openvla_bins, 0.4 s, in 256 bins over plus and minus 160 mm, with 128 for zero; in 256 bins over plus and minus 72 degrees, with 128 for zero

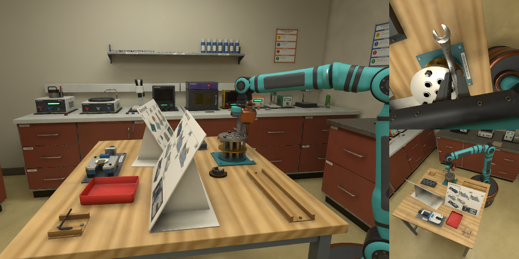R 232 6 1177, -6 97 23, 99 4 10, 12. Base. Camera 1262, 0 -97 -23

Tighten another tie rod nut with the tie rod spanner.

140 128 127 128 151 134 0 128 128 128
